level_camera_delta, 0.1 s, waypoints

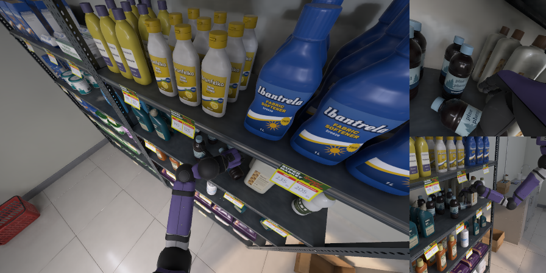R 116 590 343, 5 93 37, 88 -22 42, 93, tips 15 -10 122, 21 104 119, 4 105 123, -13 105 120, -28 102 98. Base. Head 33 51. Camera 1864, 0 78 63, 100 0 0

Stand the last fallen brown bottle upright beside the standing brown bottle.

R507504501500502505500t500500500i500499500m500500500r500500500l500500500 B500500500 E496500
